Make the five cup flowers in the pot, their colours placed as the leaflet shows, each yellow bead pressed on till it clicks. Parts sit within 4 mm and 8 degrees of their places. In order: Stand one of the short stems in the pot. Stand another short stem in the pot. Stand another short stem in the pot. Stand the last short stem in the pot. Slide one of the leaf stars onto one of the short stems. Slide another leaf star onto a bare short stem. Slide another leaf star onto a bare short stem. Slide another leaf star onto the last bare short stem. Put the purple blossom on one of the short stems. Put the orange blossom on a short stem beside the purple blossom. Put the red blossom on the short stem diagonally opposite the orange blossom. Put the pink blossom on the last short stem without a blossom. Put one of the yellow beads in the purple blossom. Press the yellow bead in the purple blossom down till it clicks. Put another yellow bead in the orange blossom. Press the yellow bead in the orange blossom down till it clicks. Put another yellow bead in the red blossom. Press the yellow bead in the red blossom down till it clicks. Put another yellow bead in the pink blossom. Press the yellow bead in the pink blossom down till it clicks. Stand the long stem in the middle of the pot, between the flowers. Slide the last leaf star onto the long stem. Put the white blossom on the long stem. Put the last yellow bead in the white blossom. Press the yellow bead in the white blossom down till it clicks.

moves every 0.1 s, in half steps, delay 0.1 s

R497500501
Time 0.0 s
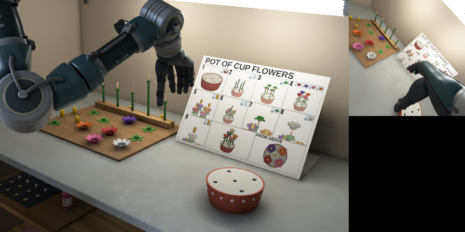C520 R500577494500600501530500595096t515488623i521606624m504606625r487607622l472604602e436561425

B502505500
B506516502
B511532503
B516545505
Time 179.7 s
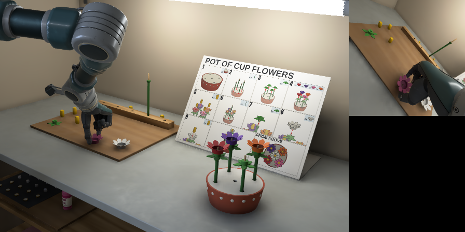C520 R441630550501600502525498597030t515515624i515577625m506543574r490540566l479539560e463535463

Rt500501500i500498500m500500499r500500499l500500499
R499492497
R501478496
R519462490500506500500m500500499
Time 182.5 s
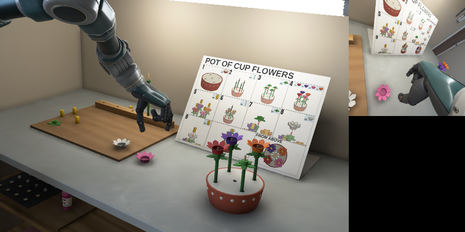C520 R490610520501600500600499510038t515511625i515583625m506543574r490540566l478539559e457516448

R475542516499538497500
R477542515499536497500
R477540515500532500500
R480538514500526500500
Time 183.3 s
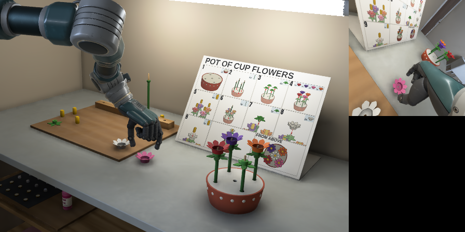C520 R483625525502600500597498476038t515510625i515583625m506543574r490540566l478539559e463532461

hold
R498498499
R498500499
R500510500
R501520498
R501528498
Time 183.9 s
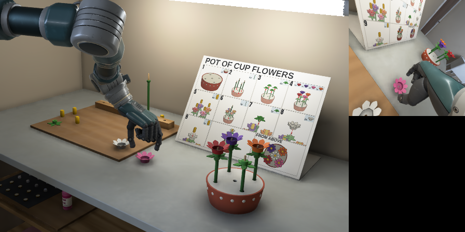C520 R483626525502600500597498476038t515510625i515583625m506543574r490540566l478539559e463533462

R499532497
R498526499
R499516497
hold
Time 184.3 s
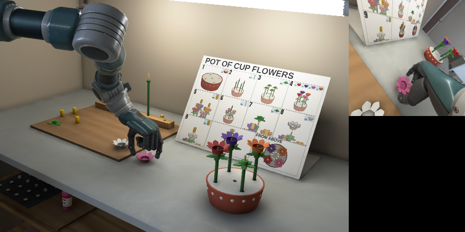C520 R484632525502600500597498476038t515510625i515583625m506543574r490540566l478539559e464535464

hold
hold
Rt500506500i500495500
hold
Rt500506500i500495500
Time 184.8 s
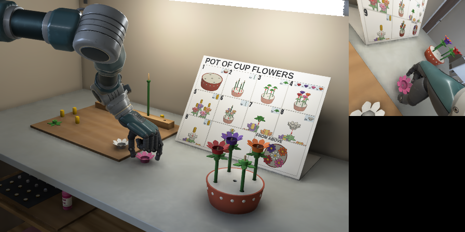C520 R484633525502600500597498476035t515513625i515581625m506543574r490540566l478539559e464536464

Rt500499500i500499500
Rt501500500i500498500m500500499
Rr500500499l501500499
Rt500501500
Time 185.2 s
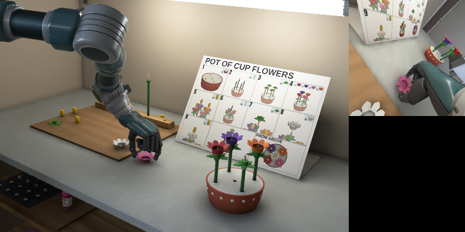C520 R484633525502600500597498476032t515514625i515578625m506543574r490540566l478539559e464536464

Rt500502500m500500499
hold
hold
R499486497i501498500
R502470494
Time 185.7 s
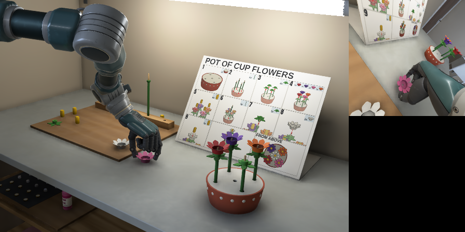C520 R484632525502600500597498476030t515515625i515577625m506543573r490540565l479539559e464535463

R518448479i500498500
R534436459
R551432444500498500500
R558434436500496500500
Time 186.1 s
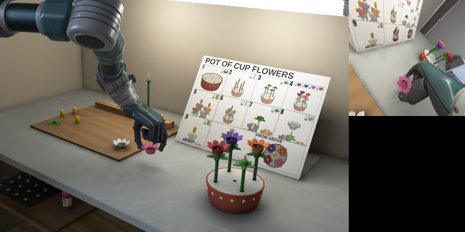C520 R491620518502600500597498476030t515515625i515577626m506543573r490540565l479539559e461525455

R564438432
R564440432500498500500e467446450
R565442433500496500500
R565442433
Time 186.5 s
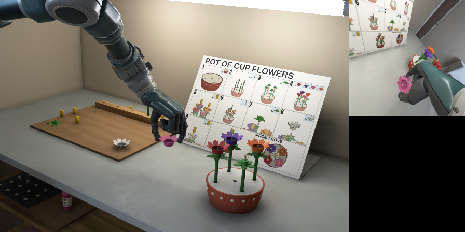C520 R505608504502600500598498479030t515515625i515577626m506543573r490540565l479539559e454512444

R564444430500496500500t500502500
R564444432
R564444432501496498500i500498500
R565442433499496497500
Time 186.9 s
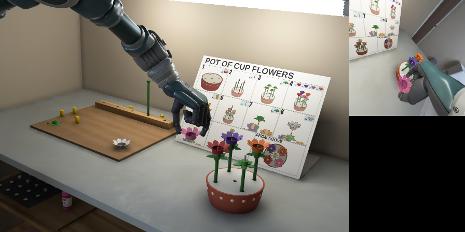C520 R519596489502600500598498481030t515516625i515577626m506543573r490540565l479539559e448504438

R565442433
R565444433500496500500
R566450431
R566460431501498498500
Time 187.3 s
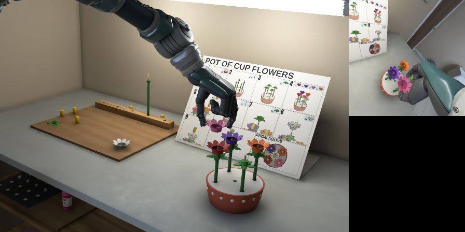C520 R531586477503600500599497484029t515516625i515576626m506543573r490540565l479539559e445500436

R560484437501498498500
R552508447
R535534464
R518548481
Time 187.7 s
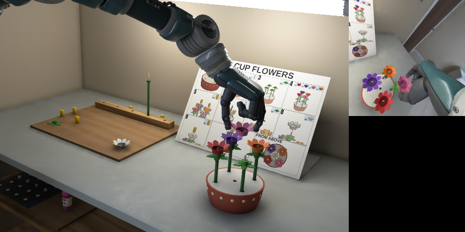C520 R544585464503600501599497485029t515516625i515576626m506543573r490540565l479539559e446503436

R505544493
R498530499
R497514501
R496506500
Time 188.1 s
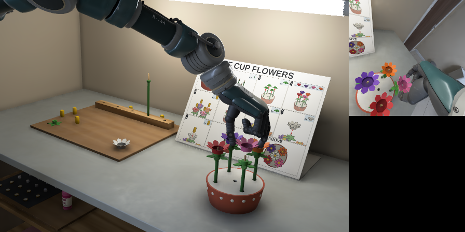C520 R545593462503600500599497485029t515516625i515576626m506543573r490540565l479539559e449508438

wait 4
R497498503
hold
R497500503
hold
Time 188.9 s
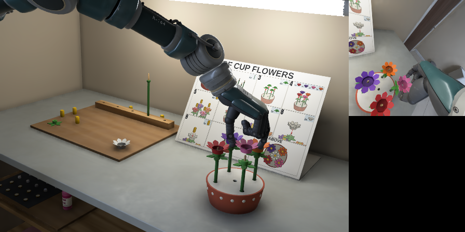C520 R545593462503600500599497485029t515516625i515576626m506543573r490540565l479539559e449508438

hold
hold
R496504500500502500500
R496512499500506500500
R496518499
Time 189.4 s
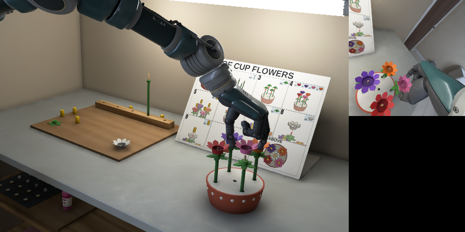C520 R545594462503600500599497483029t515516625i515576626m506543573r490540565l479539559e449508438

R497518501
R497516501
R496514500
R496508500t500501500i500499500
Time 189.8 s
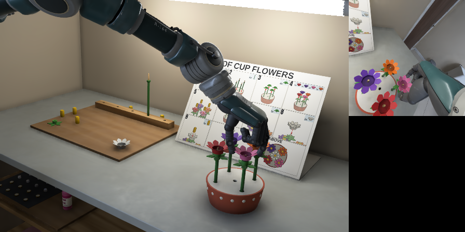C520 R545598462503600500598497482029t515516625i515576626m506543573r490540565l479539559e450509440

Rt500499500i500501500
Rt500498500i500502500
Rt500497500i500503500
Rt500497500i500503500
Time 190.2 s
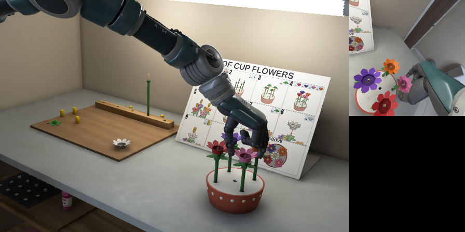C520 R545599462503600500598497482031t515515625i515578626m506543573r490540565l479539559e451509440

Ri500504500m500500501r500500501
Rl500500501
Ri500501500
Rm500500501
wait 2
R497488501
R497474501
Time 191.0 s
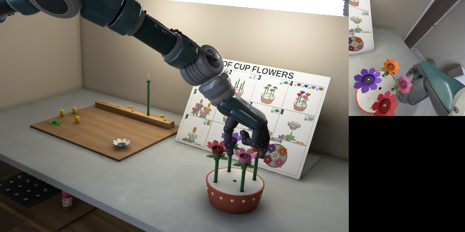C520 R545598462503600500598497482035t515512625i515581626m506543574r490540566l479539559e450509440

R496460500
R496454500
R496460500
R497474501
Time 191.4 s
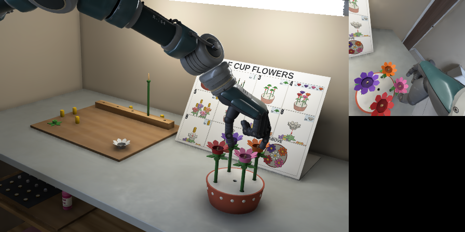C520 R545590462503600500598497482035t515512625i515581626m506543574r490540566l479539559e448506438

R497488501
R497496501
hold
hold
Rt500499500i501501500m500500501
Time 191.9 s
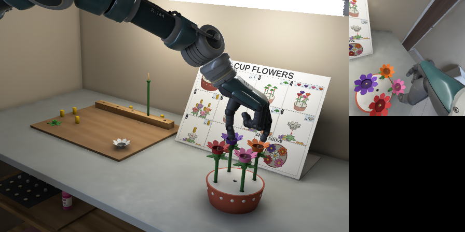C520 R545588462503600500598497482035t515512625i515581626m506543574r490540566l479539559e448506437

Rt500494501i502507501m499501512
Rt500486501i505515501m499513534
Rt500480499i506521499m499544547
Rt500482497i506515498m501558538
Ri505510498m501544518
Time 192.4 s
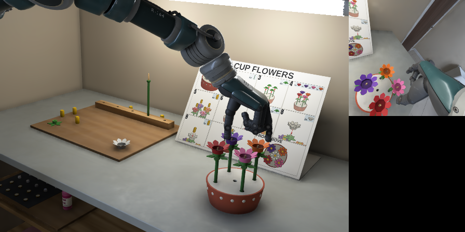C520 R545588462503600500598497482072t515496625i520600626m505567617r490540566l479539559e448506437

Rm501524502
Rm501511499
Rt500499500i500501500
Rm500504500
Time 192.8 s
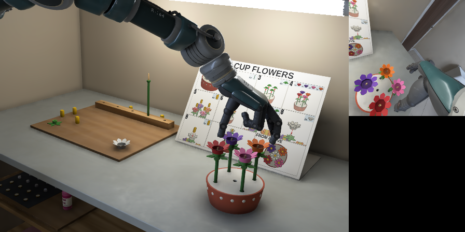C520 R545588462503600500598497482096t515488623i524606624m506604625r490540566l479539559e448506437

hold
hold
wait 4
R493488508t500506502i500498501m500498500
R488478521500498500500t500512501i500492501m500492500
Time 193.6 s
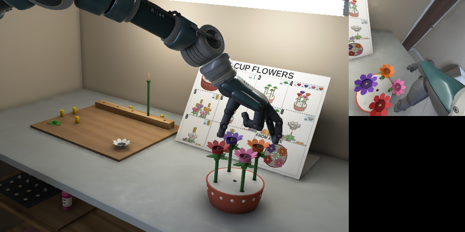C520 R545588462503600500598497482096t515489623i524605625m506606625r490540566l479539559e448505437

R473478550500496500500t500516501i500488501m500488500
R457488576500492500500i500488500m500488500e502496505
R444500592498490499500t500510499i500490499m500488500e502498505
R439510595500488500500t500511500i500489500m500488500
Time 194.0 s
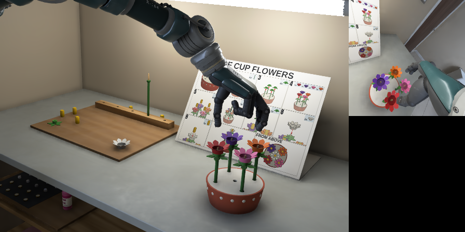C520 R539585473503600500599497486074t515504624i524592626m506594625r490540566l479539559e447503437

R437516596499488502500t500514500i500488500m500488500
R436518593499486502500t500513500i500487500m500488500
R434518593500486500500t500510500i500488500m500488500
R431518589500484500500t500508500i500489500m500488500
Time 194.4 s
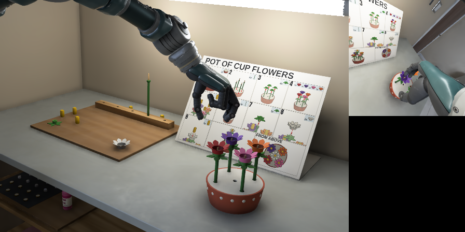C520 R525589495503600500600497496042t515520624i524575625m506577625r490540566l479539559e448504439

R427520588499484502500t500501500i500495500m500495500
R428520586501482503500t500502500i500496500m500495500
R426520586502482501500t500499500i500499500m500499500
R425518583500482500500r500500499l500500499
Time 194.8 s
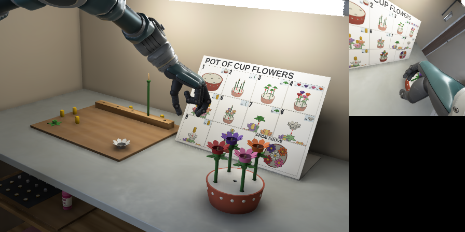C520 R510593514502600500600497509032t515523624i524569625m506570625r490540566l479539559e452507443

R422518584499482502500t500502500m500499500r500500501l501500500
R423520582499482502500t500501500i500499500r500501500
R421520582500480500500t500502500r500500501l500500501
R420520579500480500500r500500499l499500500
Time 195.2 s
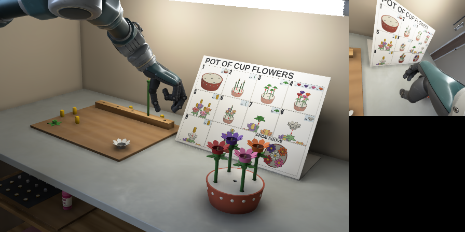C520 R494597531502600500598498522030t515524624i524568625m506569625r490540566l479539559e457515449

R418518578499480502500t500502500r500499500l500500501
R418518578501482503500r499500500l501500500
R418520576502482501500t500501500r500500501l501500500
R417520574500482500500
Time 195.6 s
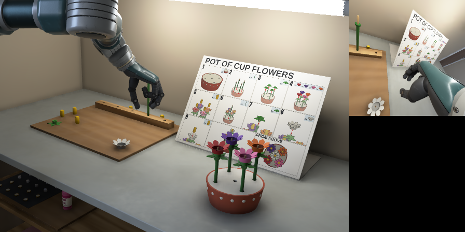C520 R479600546501600500594499533028t515525624i524568625m506569625r490540566l479539560e461524456

R415518573500482500500
R413518572500482500500
R413518572500482500500
R412520570499482502500
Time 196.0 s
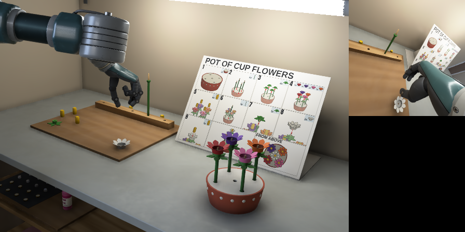C520 R460605563501600500588499547028t515525624i524568625m506569625r490540566l479539560e465543473

R410520569499484502500e495562577
R409520567500486500500
R408518564502486501500
R405522561502486501500
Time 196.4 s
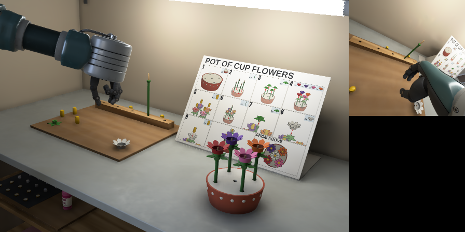C520 R441609577500600500583500556028t515525624i524568625m506569625r490540566l479539560e462557490

R406524557500488500500
R410526552500490500500
R423530542500492500500
R438532530500494500500
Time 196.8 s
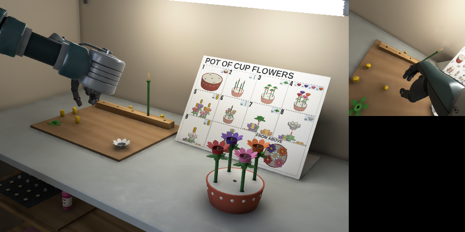C520 R424615589500600500578500562028t515525624i524568625m506569625r490540566l479539560e454568506

R462530516
R481522506e492508510
R494512500
hold
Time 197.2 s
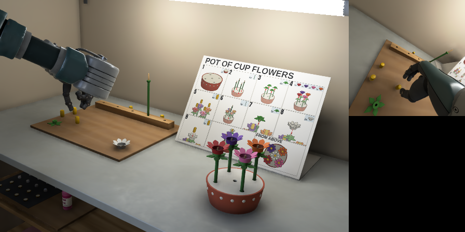C520 R418620591500600500577500563028t515525624i524568625m506569625r490540566l479539560e452571510

hold
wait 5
R496510494
R494524493
R494534493
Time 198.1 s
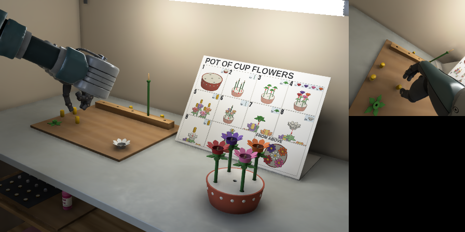C520 R418622590500600500577500563028t515525624i524568625m506569625r490540566l479539560e451572509

R495534496
R497526497
R499518497
R498508499
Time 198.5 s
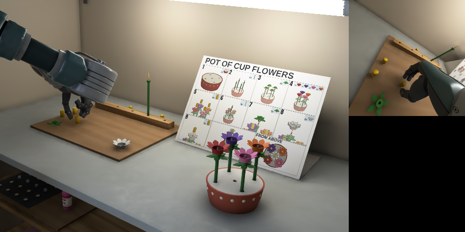C520 R418627590500600500577500563028t515525624i524568625m506569625r490540566l479539560e450574508

hold
hold
Rt500503500i500497500m500497500
Rt500505500i500495500m500495500
Ri500495500
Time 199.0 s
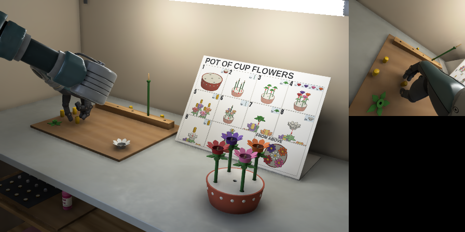C520 R418629590500600500577500563027t515526624i524567625m506568625r490540566l479539560e450574508

Rt500505500i500495500m500495500
Rt500504500i500495500m500495500
Rt500504500i500495500m500495500
Rt500504500i500494500m500495500
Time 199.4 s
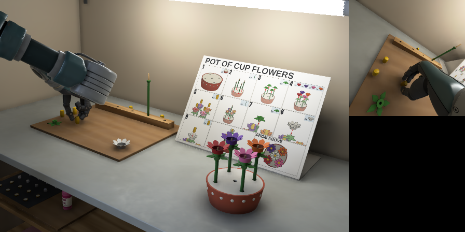C520 R418629590500600500577500563014t515532624i524560626m506561625r490540566l479539560e450574508

Rt500504500i500494500m500495500
Rt499500500i500494500m500495500
Rt500504499i499498499m500498499r500500499
Rt501511497i499497498m500497498r500500497l500500498
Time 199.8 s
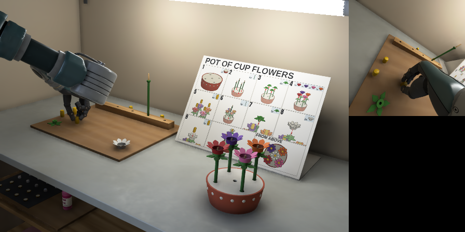C520 R418629590500600500577500563009t515533625i524555626m506557626r490540566l479539560e450574508

Rt502517494i499496497m500496496
Ri499494498m500494497r500500497l501500497
Rt501515495i498492497m500492496r500500497
Rt501513496i498491497r500500497l501501497
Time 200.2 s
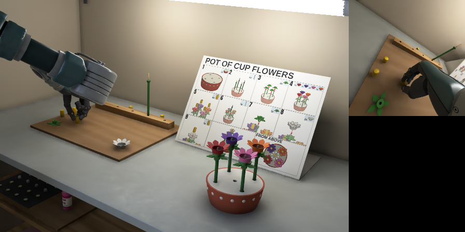C520 R418629590500600500577500563006t516537624i524556626m506558625r490540563l479539557e450574508

Rr500500497
Rr500500497l500500498
R498496499m499492497l500500498
R501484498i498493498r500501497l500500498
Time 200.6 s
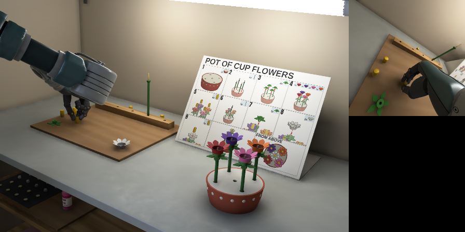C520 R418629590500600500577500563006t515536624i524555625m507558625r490540560l479540554e450574508

R507472494
R532460484500502500500t502514495l500501498
R557454472500504500500
R578456461502508501500i498493497r499501499e541446441
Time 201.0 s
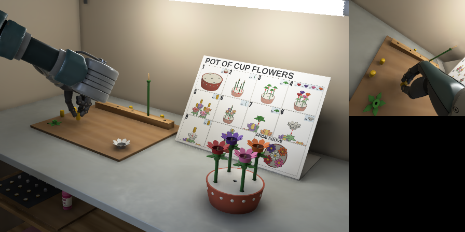C520 R423623588500600500578500563006t515536624i524555626m506557625r490541557l479540552e454569504

R586464451500510500500e540442432
R590470448501512498500e536440426
R588472445501512498500r500502499l500501499
R589474443500514500500
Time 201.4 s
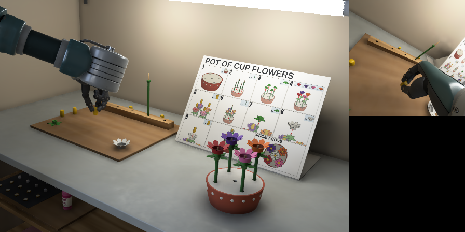C520 R441616578500600500582499557006t515536624i524555626m506557625r490541557l478541551e462557489

R590474442498514499500
R586474440498514499500
R585474438501514498500
R583474437501516498500
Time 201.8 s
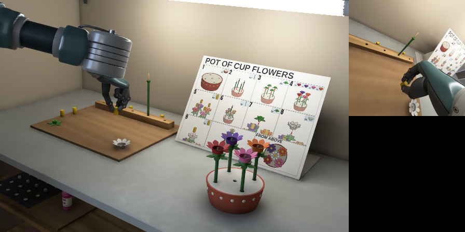C520 R460610566500600500588500548006t515536624i524555626m506557625r490543556l478542551e464544474

R584476435500518500500
R583476432500518500500
R581474430501518498500
R579474431501516498500
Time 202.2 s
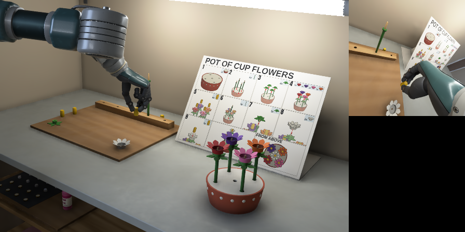C520 R478606552501600500593499537006t515536624i524555626m506557625r490543556l478542551e463531462

R579474431500516500500
R578474428498518499500
R578474427499518497500e482458463
R576474426501516498500
